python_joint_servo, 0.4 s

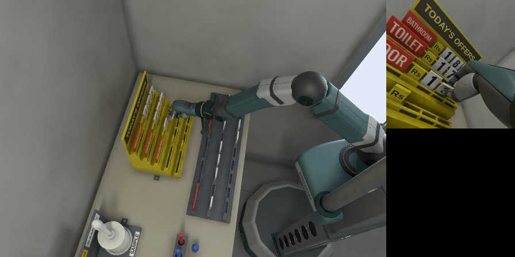R joints -56 51 95 -31 0, 447 601 131, 27 39 -88, 49 73 48, 0, tips 16 38 124, 17 54 125, 7 45 62. Torso joints 703. Base. Camera -200 691 1245, 45 -13 -88, -22 -98 3
arm.servo_j([-0.978, 0.885, 1.660, -0.544, 0.001])
arm.gripper.move(0.000)
arm.move_thumb(0.016, 0.038, 0.124)
arm.move_index(0.017, 0.054, 0.125)
arm.move_middle(0.007, 0.045, 0.062)
torso.move(0.703)
base.move(0.000, 0.000, 0.000)

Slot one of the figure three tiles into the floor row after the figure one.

arm.servo_j([-0.980, 0.885, 1.486, -0.128, 0.000])
arm.move_thumb(0.017, 0.047, 0.121)
arm.move_index(0.018, 0.046, 0.122)
